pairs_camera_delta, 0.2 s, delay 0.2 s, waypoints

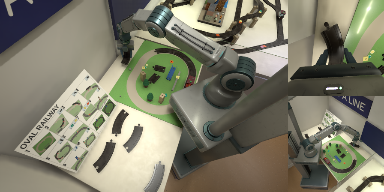R -126 -297 1057, -2 51 86, 100 6 -1, 51. Base. Camera 1617, 2 -51 -86

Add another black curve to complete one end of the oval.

position x=+38 y=-17 z=-2 rotation rx=+0.7 ry=-16.2 rz=-27.7 grip=-9 | base forward=+1 left=+0 turn_left=+0.0
